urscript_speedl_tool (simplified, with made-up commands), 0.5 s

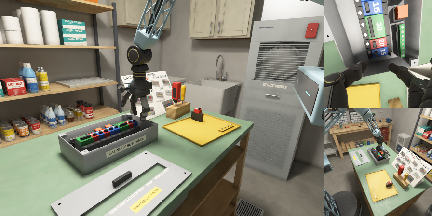R -108 301 835, -5 100 9, -57 -10 81, 50, tips 0 -38 176, 30 120 160, 0 36 178, -30 120 161. Camera 424, 0 31 95, 100 -1 0

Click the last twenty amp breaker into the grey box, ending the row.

speedl(in_tool([-0.158, -0.030, -0.005, 0.02, -0.12, 1.20]), a=5)
rq_move(171)
set_thumb([0.000, 0.000, 0.000])
set_index([0.000, 0.005, -0.002])
set_middle([0.000, 0.000, 0.000])
set_ring([0.000, 0.002, -0.002])
